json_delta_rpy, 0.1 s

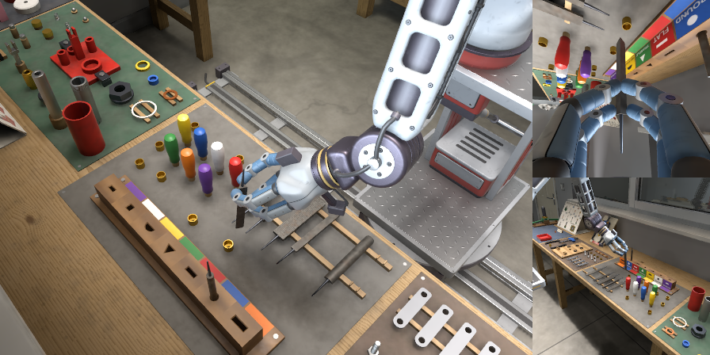R 787 -63 174, 37 -66 -66, 87 50 -1, 0, tips 18 -6 146, 18 7 146, -18 14 146, -18 -14 146. Camera 1086 286 786, -44 -45 -78, -72 69 0

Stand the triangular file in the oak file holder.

{"arm": {"position": {"x": 21.1, "y": -11.8, "z": 1.4}}}
